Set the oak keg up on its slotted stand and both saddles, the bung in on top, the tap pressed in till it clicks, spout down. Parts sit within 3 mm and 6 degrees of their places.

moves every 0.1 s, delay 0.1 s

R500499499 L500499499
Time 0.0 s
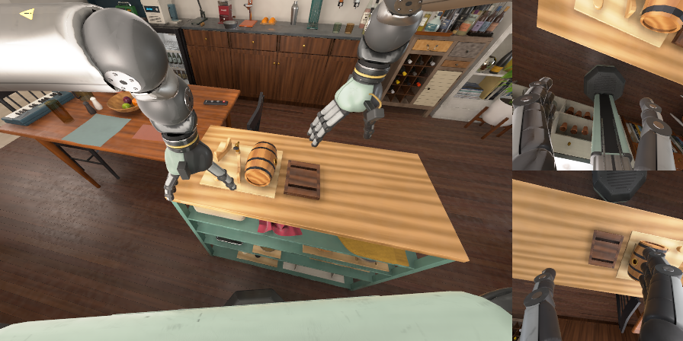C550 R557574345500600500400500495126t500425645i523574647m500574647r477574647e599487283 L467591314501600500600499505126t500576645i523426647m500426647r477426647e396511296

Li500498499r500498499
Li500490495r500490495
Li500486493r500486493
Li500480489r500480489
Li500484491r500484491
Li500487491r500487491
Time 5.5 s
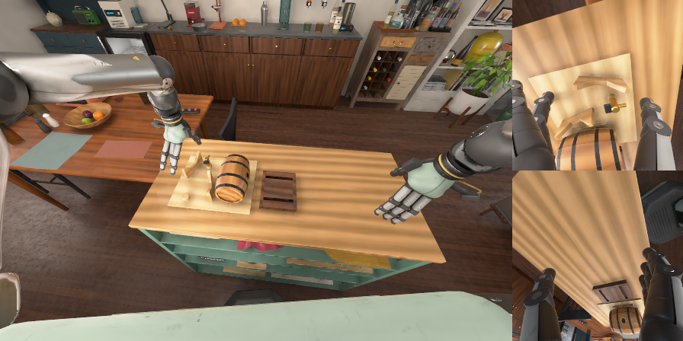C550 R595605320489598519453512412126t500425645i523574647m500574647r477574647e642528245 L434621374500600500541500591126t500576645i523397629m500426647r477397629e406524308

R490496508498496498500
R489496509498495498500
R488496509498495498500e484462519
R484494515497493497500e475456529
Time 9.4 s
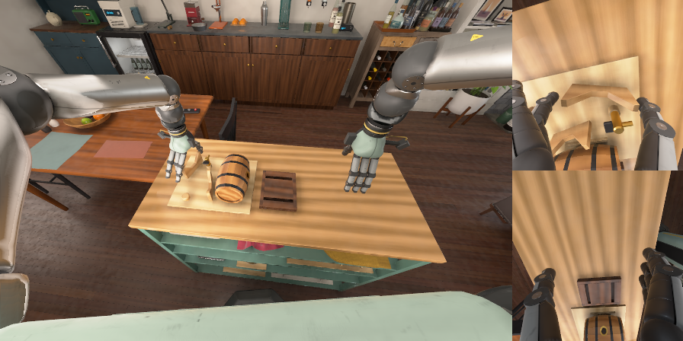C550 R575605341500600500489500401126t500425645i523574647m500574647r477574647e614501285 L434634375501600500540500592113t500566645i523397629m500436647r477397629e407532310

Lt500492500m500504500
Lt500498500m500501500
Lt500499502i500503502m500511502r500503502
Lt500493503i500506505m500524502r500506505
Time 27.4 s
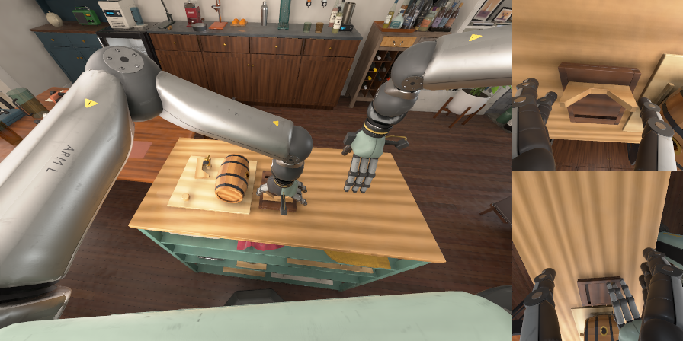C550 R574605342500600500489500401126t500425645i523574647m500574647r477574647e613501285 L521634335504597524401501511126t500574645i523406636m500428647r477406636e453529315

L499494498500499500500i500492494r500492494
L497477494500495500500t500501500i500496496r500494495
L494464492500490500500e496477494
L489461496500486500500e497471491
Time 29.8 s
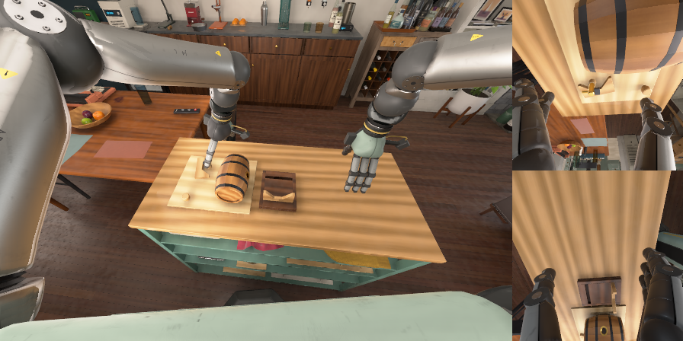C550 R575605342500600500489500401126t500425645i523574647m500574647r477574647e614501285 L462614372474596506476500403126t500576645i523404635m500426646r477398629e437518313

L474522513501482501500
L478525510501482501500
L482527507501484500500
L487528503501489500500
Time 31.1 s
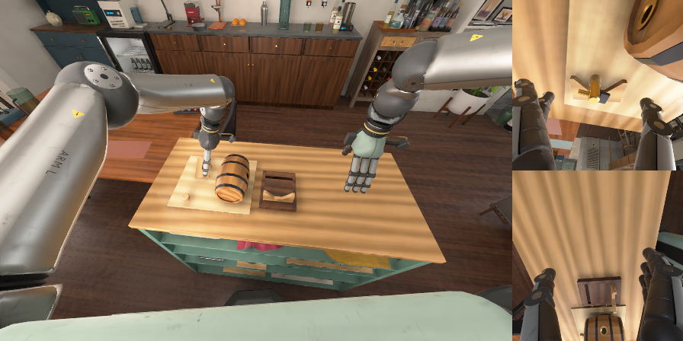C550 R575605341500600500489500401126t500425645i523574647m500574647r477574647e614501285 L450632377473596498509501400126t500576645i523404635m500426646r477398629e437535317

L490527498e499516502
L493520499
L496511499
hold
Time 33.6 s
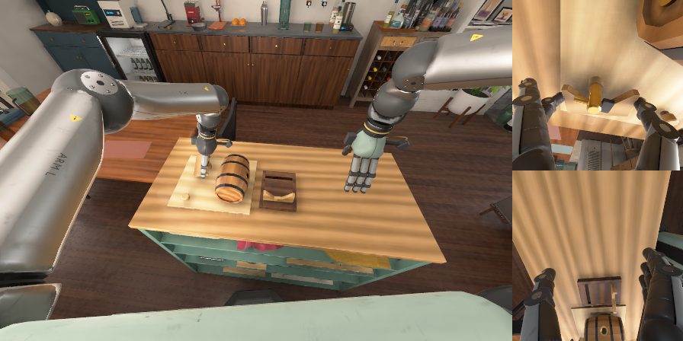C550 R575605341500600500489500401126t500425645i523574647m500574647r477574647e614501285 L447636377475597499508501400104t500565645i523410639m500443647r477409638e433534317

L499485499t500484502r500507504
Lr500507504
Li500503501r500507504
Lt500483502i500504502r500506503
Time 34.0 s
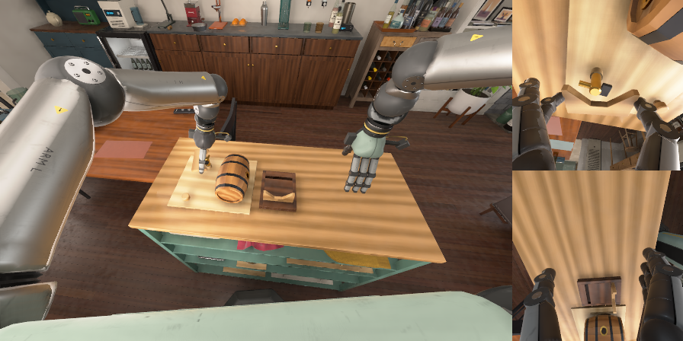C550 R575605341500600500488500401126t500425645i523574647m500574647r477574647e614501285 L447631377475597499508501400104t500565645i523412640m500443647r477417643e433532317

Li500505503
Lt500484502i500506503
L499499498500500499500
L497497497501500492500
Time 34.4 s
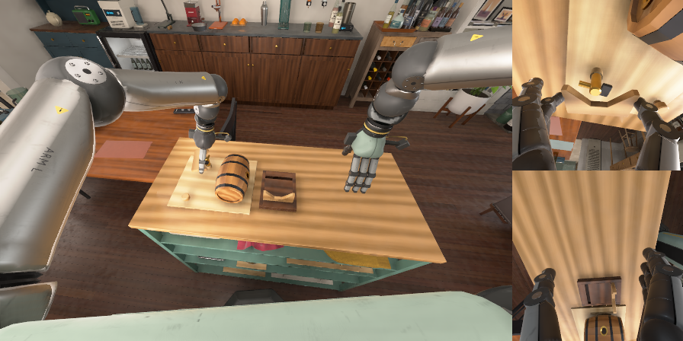C550 R575605341500600500489500401126t500425645i523574647m500574647r477574647e614501285 L447631377475597499508501400104t500565645i523418643m500443647r477422645e433532317

L495495497501500485500i500503501
L492494496502500482500
L492496495502500480500e453498487
L493497494502500481500
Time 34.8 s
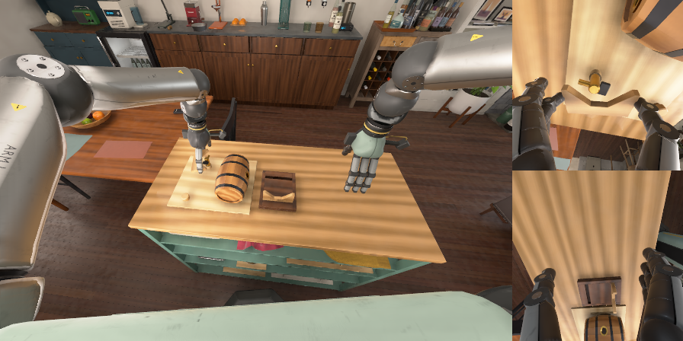C550 R575605341500600500489500401126t500425645i523574647m500574647r477574647e614501285 L446629376496600501508501400104t500565645i523422645m500443647r477422645e414530312

L493497494501500481500
L493499494501500481500
L493500495501500481500
L492500495502500480500
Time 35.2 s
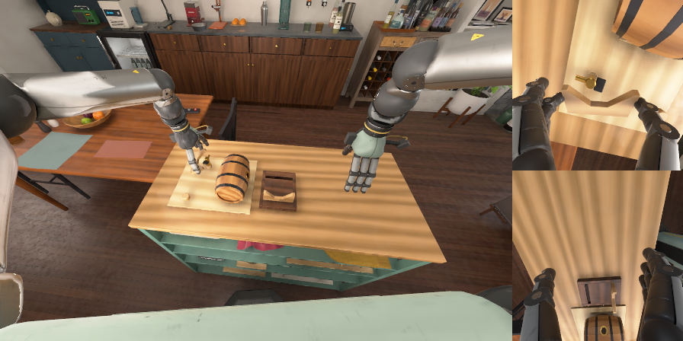C550 R575605341500600500489500401126t500425645i523574647m500574647r477574647e614501285 L444628375520598503509501400104t500565645i523422645m500443647r477422645e400532307

L493500494502500480500
L493501494502500481500
L494501495502500481500
L494502495501500481500
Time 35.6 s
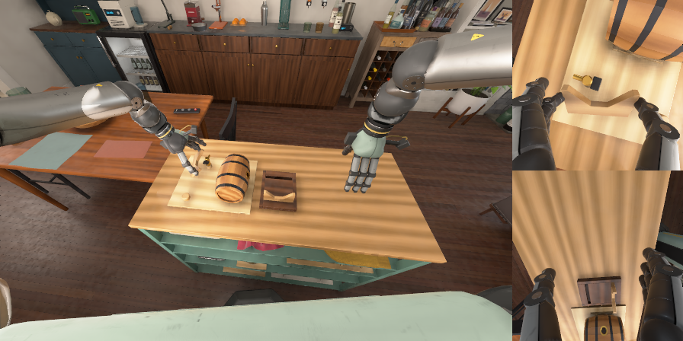C550 R575605341500600500489500401126t500425645i523574647m500574647r477574647e614501285 L441628373550587506509501400104t500565645i523422645m500443647r477422645e383542297

L493502495501500481500
L493503495502500481500
L494503494502500481500
L495503495502500481500
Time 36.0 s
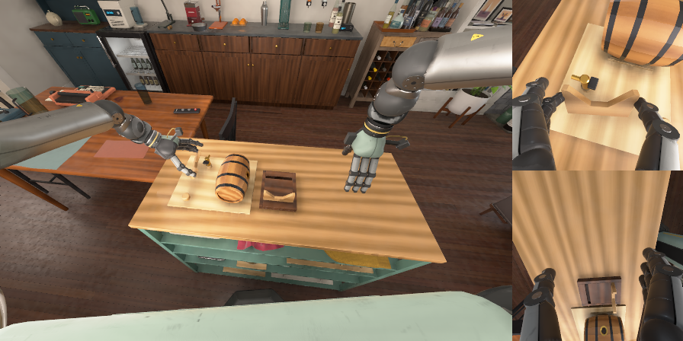C550 R575605342500600500489500401126t500425645i523574647m500574647r477574647e614501285 L439629371569572507509501400104t500565645i523422645m500443647r477422645e378549292

L495504495501500481500
L496505496501500481500
L497505497502500481500
L498508497502500483500
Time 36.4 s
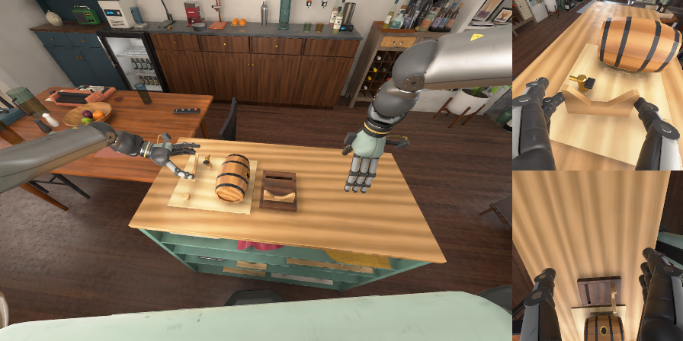C550 R575605342500600500489500401126t500425645i523574647m500574647r477574647e614501285 L437631370588547508509500400104t500565645i523422645m500443647r477422645e376563288

L499508497501500486500
L500505498501499491500
hold
L500499498
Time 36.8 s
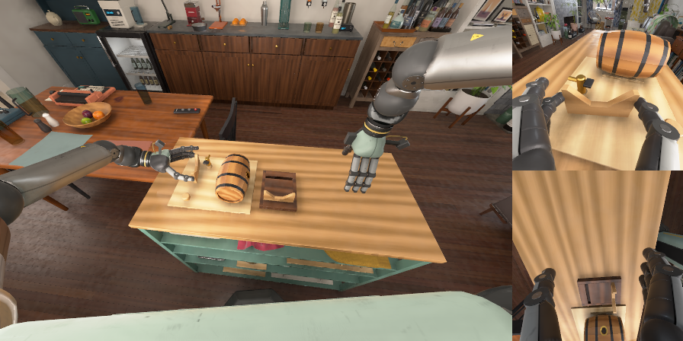C550 R575605342500600500488500401126t500425645i523574647m500574647r477574647e614501285 L436634369595531509510501400104t500565645i523422645m500443647r477422645e377570287

L500499498500500500500
hold
hold
hold
hold
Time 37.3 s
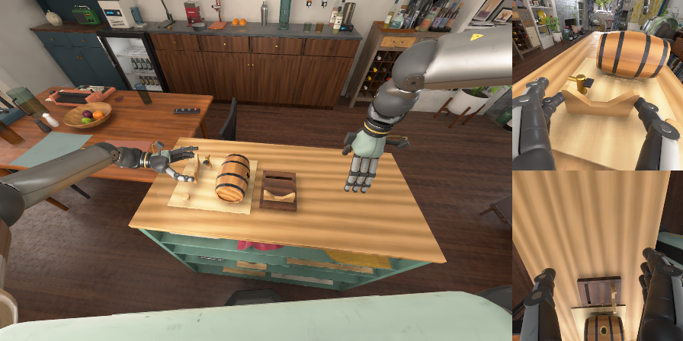C550 R575605342500600500489500401126t500425645i523574647m500574647r477574647e614501285 L436634369595530509510501400104t500565645i523422645m500443647r477422645e377570287

L501498499
L502498499
hold
hold
L501499499
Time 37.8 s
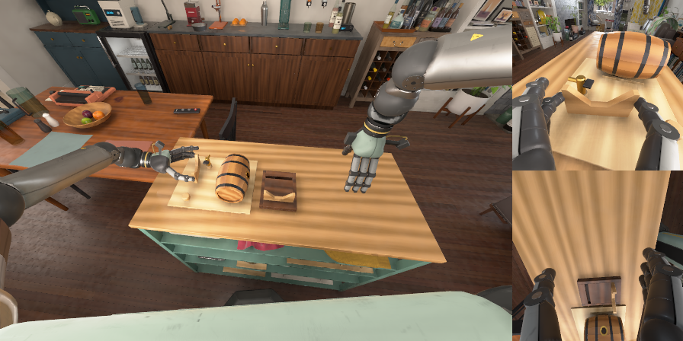C550 R575605342500600500489500401126t500425645i523574647m500574647r477574647e614501285 L437633369595530509510501400104t500565645i523422645m500443647r477422645e377570287

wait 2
L500502499500500499500
L499505498500500498500
L500505498500500498500
L500504499501500498500
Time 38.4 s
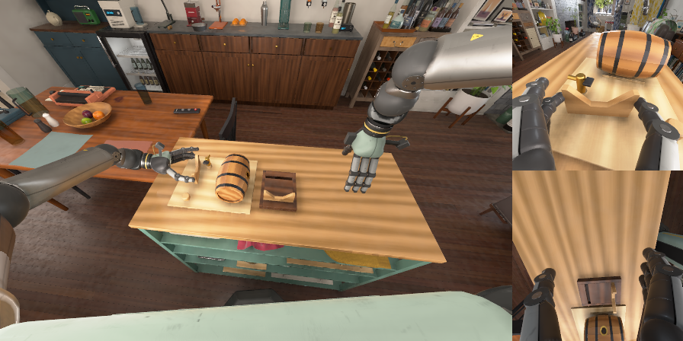C550 R575605342500600500489500401126t500425645i523574647m500574647r477574647e614501285 L436635369595528509510500400104t500565645i523422645m500443647r477422645e378572288

L500502499
L500501499500500500500
hold
hold
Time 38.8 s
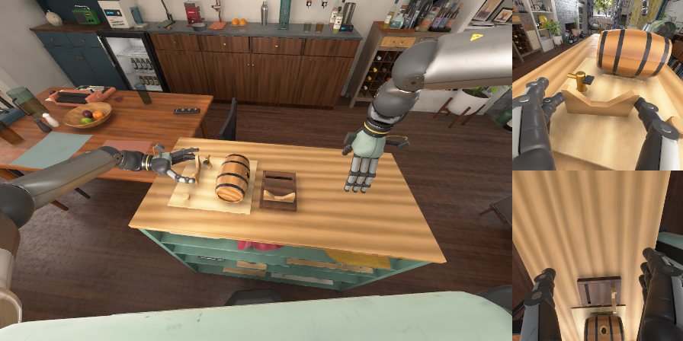C550 R575605342500600500489500401126t500425645i523574647m500574647r477574647e614501285 L436636369596527509510501400105t500566645i523422645m500443647r477422645e379573288

hold
Lt500492502m500513501
Lt500499500m500500501
Lt500501500m500499500
Lm500499500
Lt500501500
Lt500501500m500499500
Lt500505501i500498499m500495500r500498499
Lt500508501i500488493m500487500r500487493
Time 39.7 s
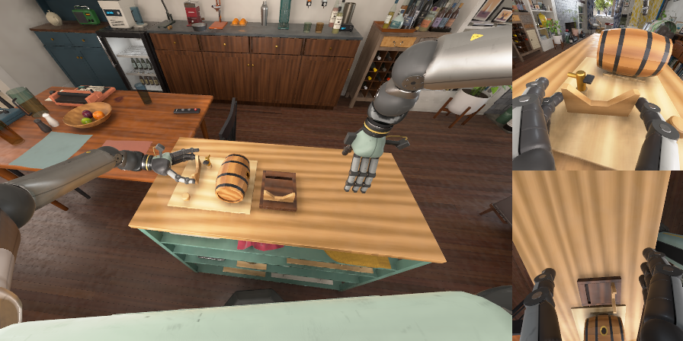C550 R575605342500600500489500401126t500425645i523574647m500574647r477574647e614501285 L436636369596528509510501400111t500568645i523422645m500440647r477422645e379573288

Li500483491m500486499r500486492
Lt500504500i500484490m500490500r500484490
Li500486490r500487491
Li500494495r500490492
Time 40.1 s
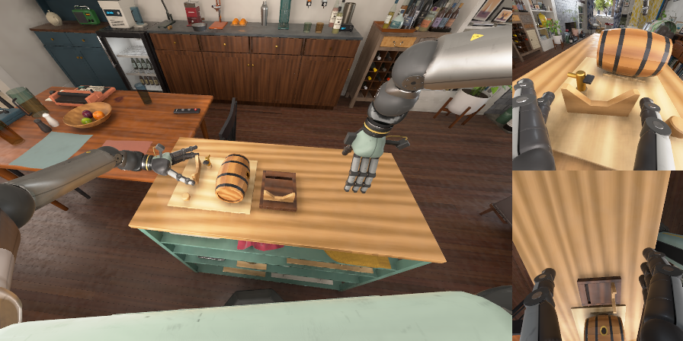C550 R575605342500600500489500401126t500425645i523574647m500574647r477574647e614501285 L436636369596528509510501400126t500575645i523405636m500425646r477405635e379573288

Li500491493r500493494
hold
Li500496496r500497498
Li500498498
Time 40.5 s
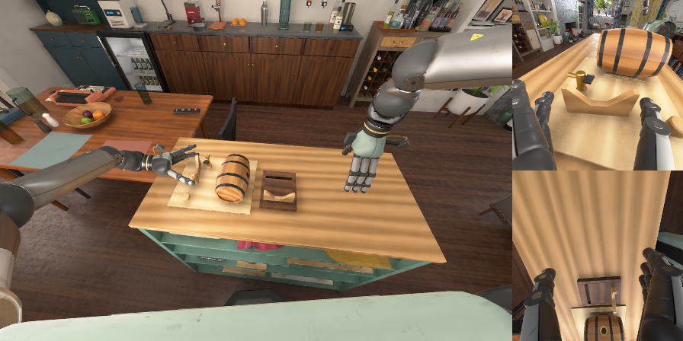C550 R575605342500600500489500401126t500425645i523574647m500574647r477574647e614501285 L436636369596528509510501400126t500576645i523398630m500426647r477399630e379573288

hold
L499497498500500504500
L497494498499500512500
L495491497499501517500e493466501
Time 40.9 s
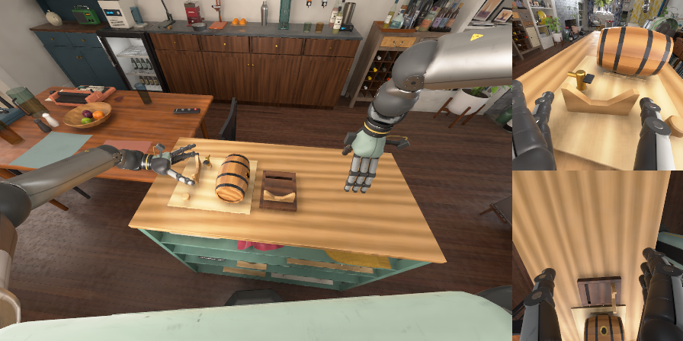C550 R575605342500600500488500401126t500425645i523574647m500574647r477574647e614501285 L436636369593535509510501400126t500575645i523397629m500426647r477397629e377569287

L495490497498501519500
L496490497498500519500
L499492498498500519500
L500493499499501519500
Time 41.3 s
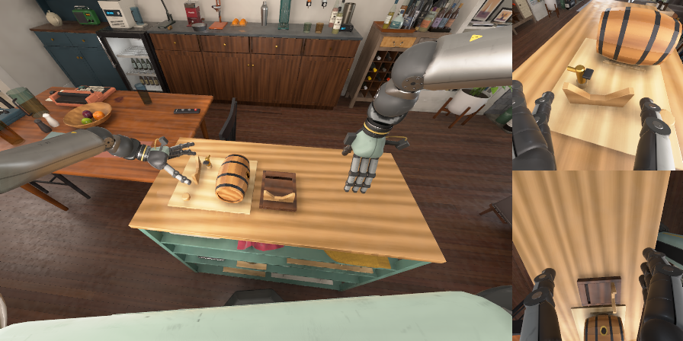C550 R575605342500600500488500401126t500425645i523574647m500574647r477574647e614501285 L434633369580559508509501400126t500575645i523397629m500426647r477397629e375555288

L503493499499501519500
L505494499498500519500
L506494499498500519500
L506494499498501520500
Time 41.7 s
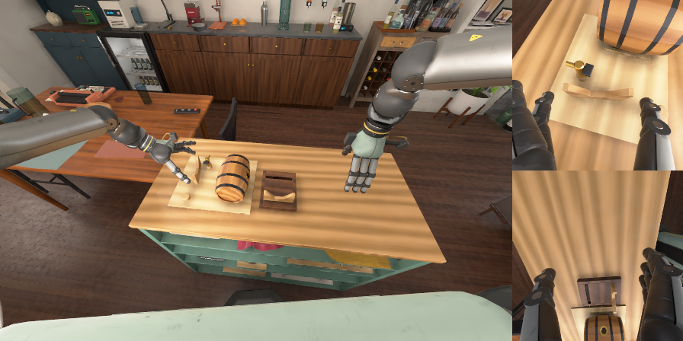C550 R575605342500600500489500401126t500425645i523574647m500574647r477574647e614501285 L435631369561579506509501400126t500575645i523397629m500426647r477397629e378545292

L506494500499501519500
L507494500499500519500e523479518
L506495499498500519500e526479519
L506494500498500519500e530479520
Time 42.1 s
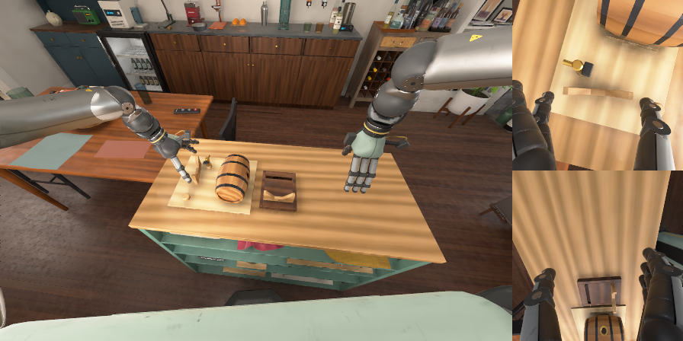C550 R575605342500600500489500401126t500425645i523574647m500574647r477574647e614501285 L437630369536593504508501400126t500575645i523397629m500426647r477397629e386536298

L506495500498500519500
L506495500499500519500
L506495499499500519500
L506496499498501519500
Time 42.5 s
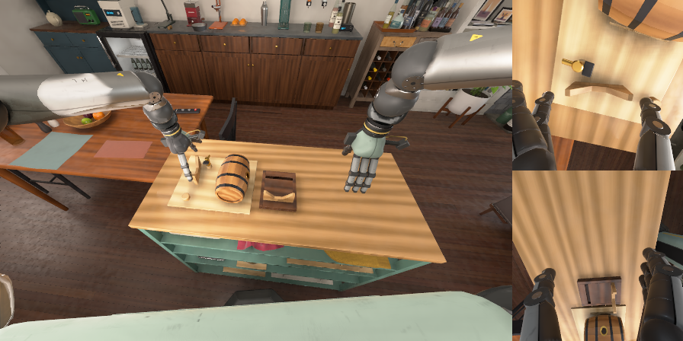C550 R575605341500600500488500401126t500425645i523574647m500574647r477574647e614501285 L439628369509600501508501400126t500575645i523397629m500426647r477397629e399529305

L506495500498501520500
L506496500499500519500
L506496499499500519500
L504497499499500514500
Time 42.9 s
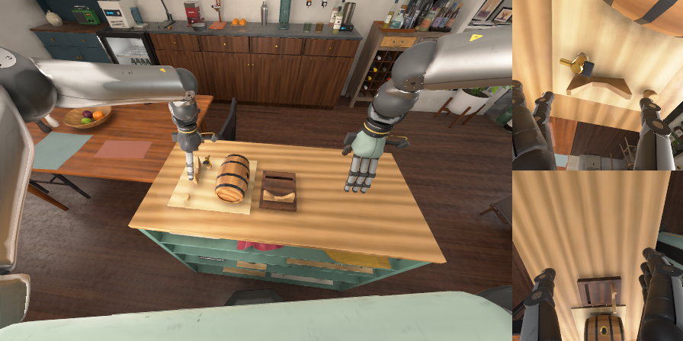C550 R575605341500600500488500401126t500425645i523574647m500574647r477574647e614501285 L441627369481598499507500400126t500575645i523397629m500426647r477397629e417526312

L502498499499500507500
L500499499
hold
hold
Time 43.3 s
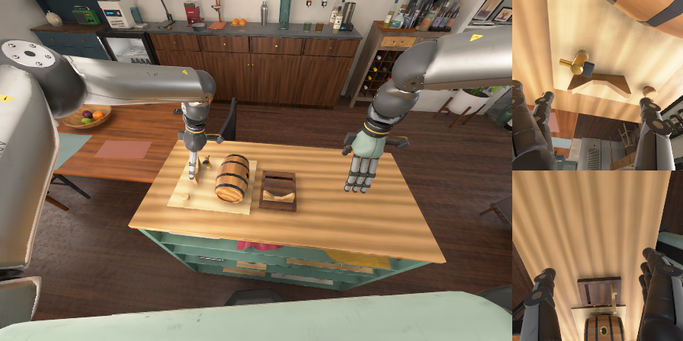C550 R575605341500600500488500401126t500425645i523574647m500574647r477574647e614501285 L441626369475597498507500400126t500575645i523397629m500426647r477397629e422526314

hold
hold
hold
hold
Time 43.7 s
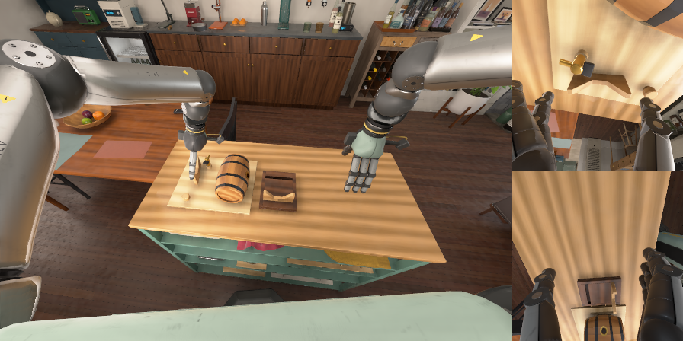C550 R575605341500600500489500401126t500425645i523574647m500574647r477574647e614501285 L441626369475597498507500400126t500575645i523397629m500426647r477397629e422526314

L498500498
hold
hold
L499499499
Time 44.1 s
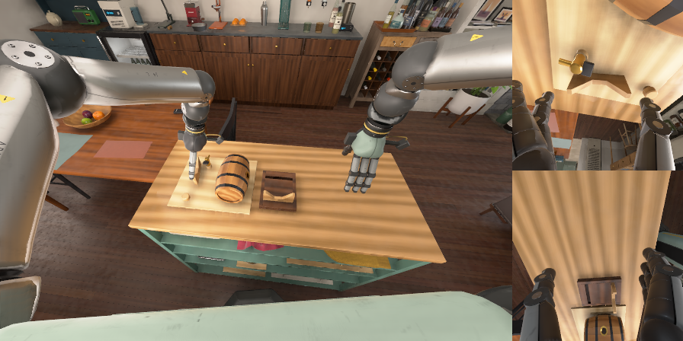C550 R575605341500600500488500401126t500425645i523574647m500574647r477574647e614501285 L441626369475597498507500400126t500575645i523397629m500426647r477397629e422526314

hold
L499501499
L499508499
L498516499e504509503
L497516499501499499500
L497512499
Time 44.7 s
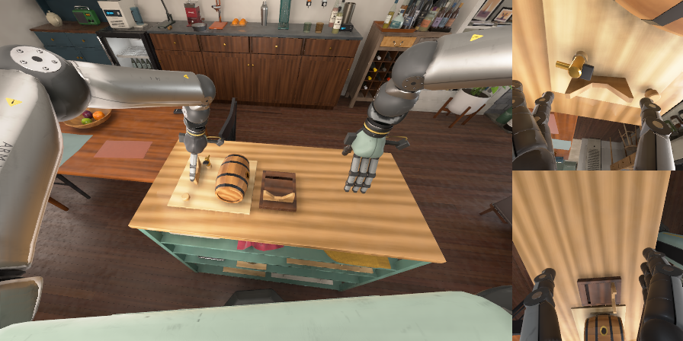C550 R575605341500600500489500401126t500425645i523574647m500574647r477574647e614501285 L441631369475597498507500400126t500575645i523397629m500426647r477397629e422529314

L497507499
hold
hold
hold
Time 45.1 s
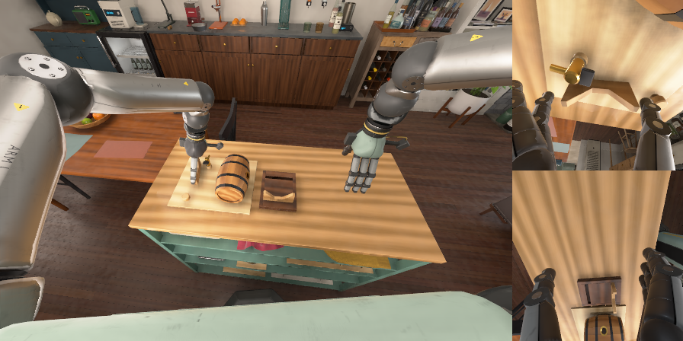C550 R575605341500600500489500401126t500425645i523574647m500574647r477574647e614501285 L440634369476597498508500400126t500575645i523397629m500426647r477397629e422530315

hold
L500499499500501500500t500497500m500504500
L500499498t500493500m500507500
L500499498500501500500t500490500m500510500
Lt500489499m500510499
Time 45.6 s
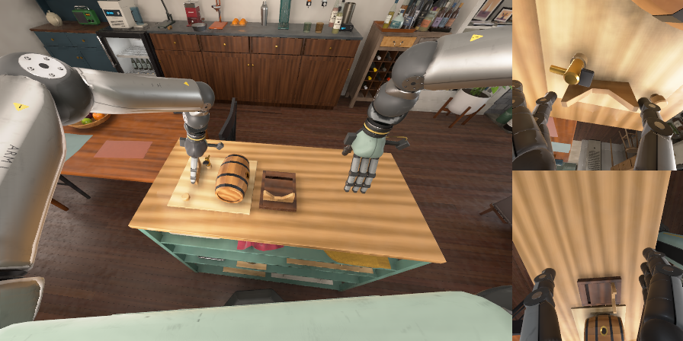C550 R575605341500600500488500401126t500425645i523574647m500574647r477574647e614501285 L441634369475597499507500400119t500569646i523397629m500433647r477397629e422530315

Lt500491499m500510499
Lt500492499m500508499
Lt500498501m500503501
Lt500497503i500504504m500514503r500502502
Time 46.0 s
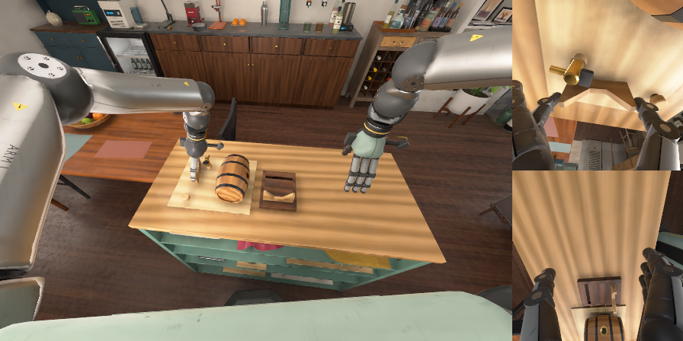C550 R575605341500600500489500401126t500425645i523574647m500574647r477574647e614501285 L441634369475597499507500400107t500563645i523397629m500439646r477397629e422530315

Lt500490504i500506505m500525503r500506505
Lt500486503i500506505m500528501r500508506
L499496499t500481502i500506505m500527500r500507506
L499491499t500480502i500506505r500506505
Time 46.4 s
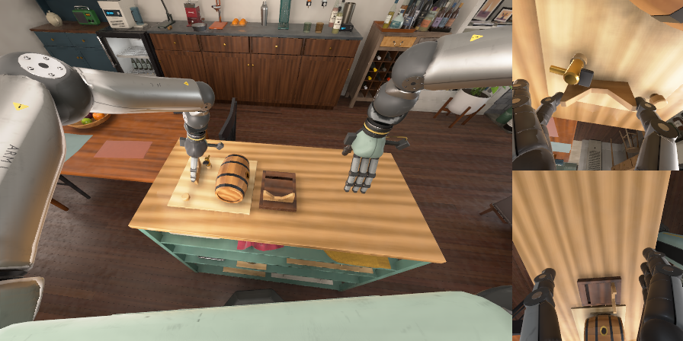C550 R575605341500600500489500401126t500425645i523574647m500574647r477574647e614501285 L441633369475597499507500400105t500565646i523403634m500442648r477404635e422530315

L500483499i500507505r500507505
L500478498t500482502i500507505
L499475498
L499477498i500505503m500529500r500504502
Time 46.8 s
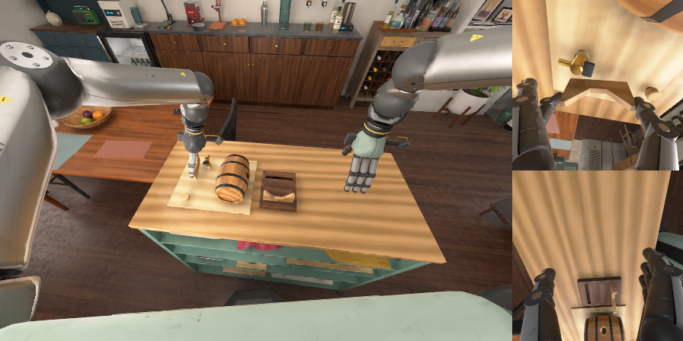C550 R575605341500600500489500401126t500425645i523574647m500574647r477574647e614501285 L441625369476597499506501400104t500563646i523410639m500441647r477411640e421525313

L499486498r500505503
L499494499
Li500503502r500505503
hold
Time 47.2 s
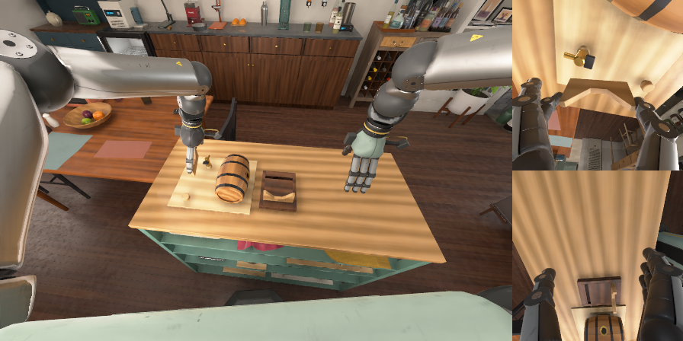C550 R575605341500600500488500401126t500425645i523574647m500574647r477574647e614501285 L441621369476597499506500400104t500563646i523414642m500441647r477416643e421523312

hold
hold
L504483497500508500500i500499499m500528500e504486496
L510467497500516500500
L518461496501519500500
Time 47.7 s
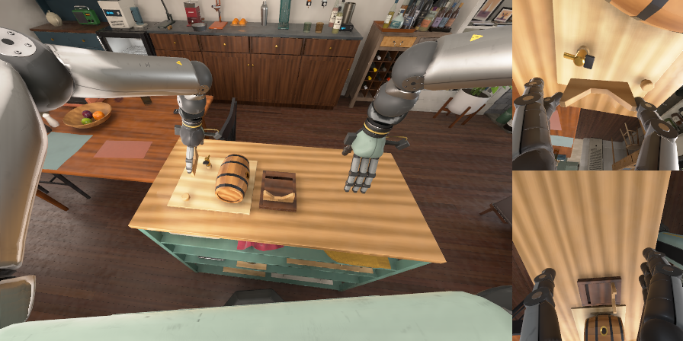C550 R575605341500600500489500401126t500425645i523574647m500574647r477574647e614501285 L442617369475597501498500400104t500564646i523416643m500442647r477418644e422517310

L525466494500519500500i500502501e515472491
L530472495500519500500e521474492
L534476495499519500500e521480493
L535481494499518500500
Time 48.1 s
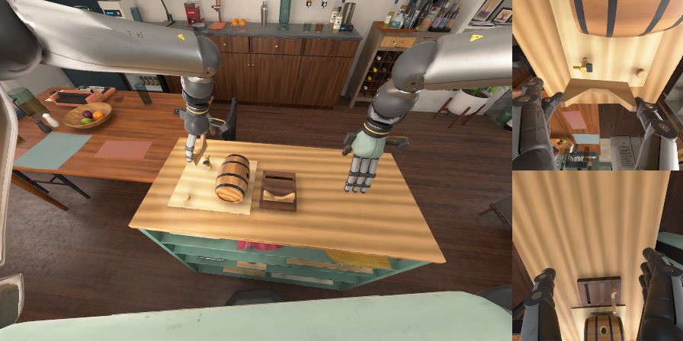C550 R575605342500600500488500401126t500425645i523574647m500574647r477574647e614501285 L453603368477597508470501405104t500564646i523417643m500442647r477418644e428506307

L537483495500518499500
L538486494500518499500
L539488494500519500500
L541492494500519500500e525494498
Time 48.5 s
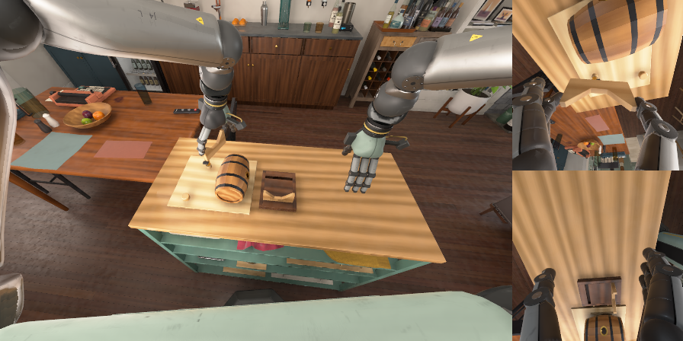C550 R575605342500600500488500401126t500425645i523574647m500574647r477574647e614501285 L470596366480597514445501417104t500564646i523417643m500442647r477418644e435502305

L540495494500518499500e524496498
L540497494500519499500e523498498
L539500494500519500500e523502500
L539503494500519500500e522507503
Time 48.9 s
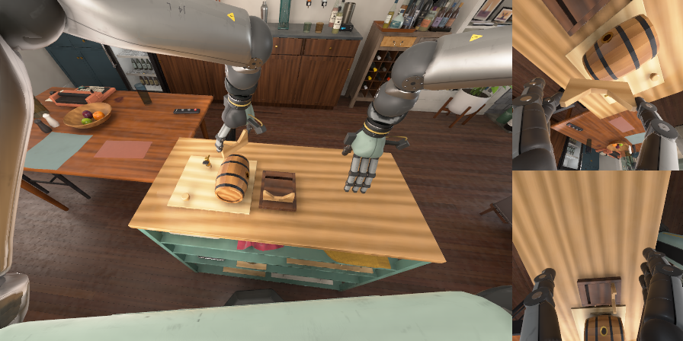C550 R574605342500600500489500401126t500425645i523574647m500574647r477574647e613501285 L488595364485597519424501436104t500564646i523417643m500442647r477418644e445500304

L540506495500519499500
L539510495500519499500
L538513495500519500500
L536518495500519499500
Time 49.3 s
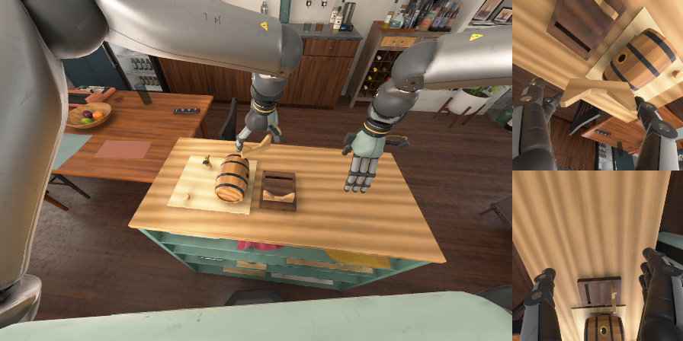C550 R574605342500600500489500401126t500425645i523574647m500574647r477574647e613501285 L506598362491597522408501460104t500564646i523417643m500442647r477418644e455504305

L532523495500518499500
L527528496501519499500
L522532496501519499500
L516536496500519500500
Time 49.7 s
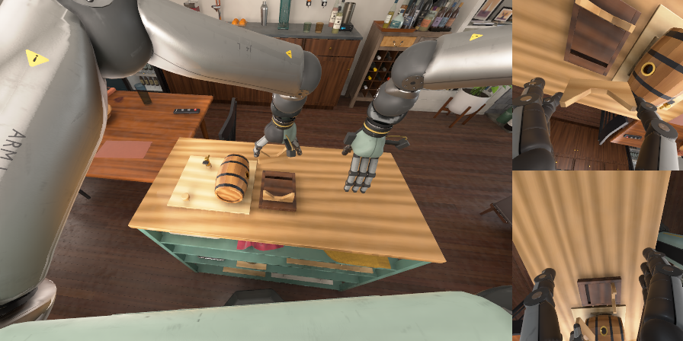C550 R574605342500600500488500401126t500425645i523574647m500574647r477574647e613501285 L520609361499597524401502487104t500564646i523417643m500442647r477418644e461511307

L510537498500518500500e502530513
L505535498500514499500e497532514
L500529499500508499500e495529512
L499517499e498520507
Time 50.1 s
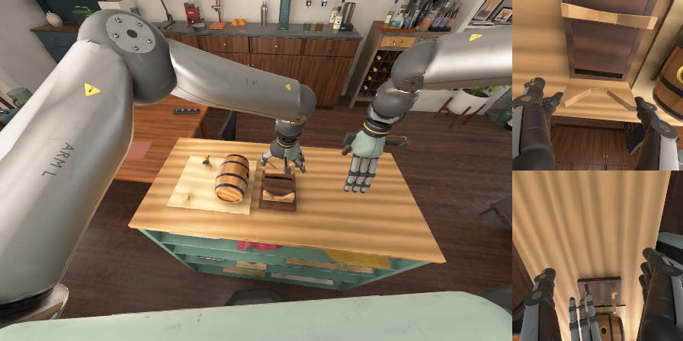C550 R574605342500600500489500401126t500425645i523574647m500574647r477574647e613501285 L524625360504597523401502510104t500564646i523417643m500442647r477418644e460523312

hold
L499499498501500500500
hold
hold
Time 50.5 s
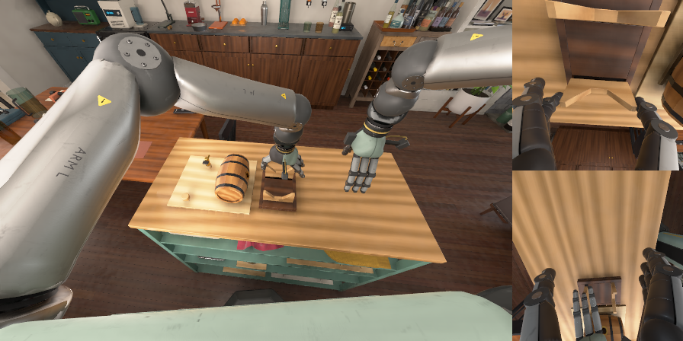C550 R574605341500600500489500401126t500425645i523574647m500574647r477574647e613501285 L524628360505597524401502512104t500564646i523417643m500442647r477418644e460525313

L499499499
hold
hold
L500502499500500502500
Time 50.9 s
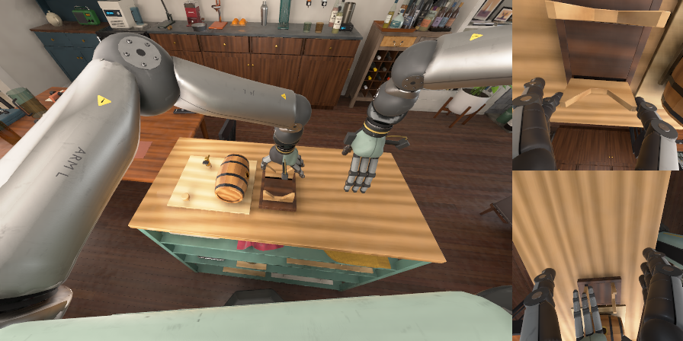C550 R574605342500600500488500401126t500425645i523574647m500574647r477574647e613501285 L524628360505597524401502512104t500564646i523417643m500442647r477418644e460524313

L500504499500501504500e512510500
L500505499500501503500e509514502
L499505499500500502500e505512502
L500503499
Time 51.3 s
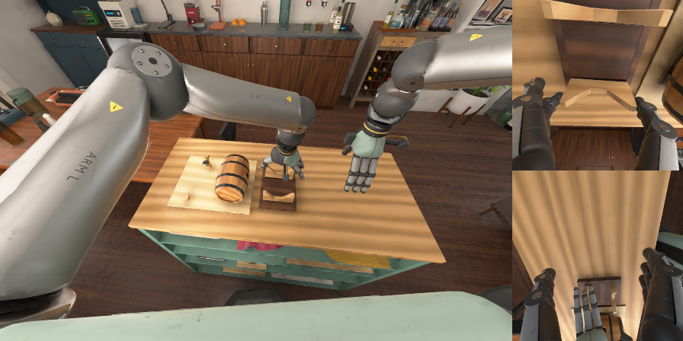C550 R574605342500600500489500401126t500425645i523574647m500574647r477574647e613501285 L524630360501597523401498513104t500564646i523417643m500442647r477418644e462528313

L501501498
L499502498500500498500
L497504499500500495500
L497505499
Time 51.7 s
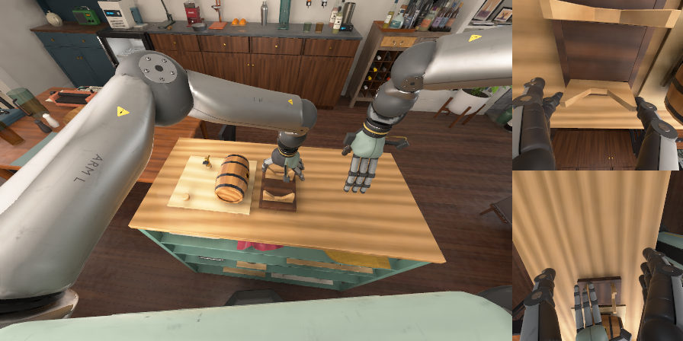C550 R574605342500600500489500401126t500425645i523574647m500574647r477574647e613501285 L524632360502597523401499512104t500564646i523417643m500442647r477418644e460530314

L497505499500500498500
L498504499500500499500
hold
hold
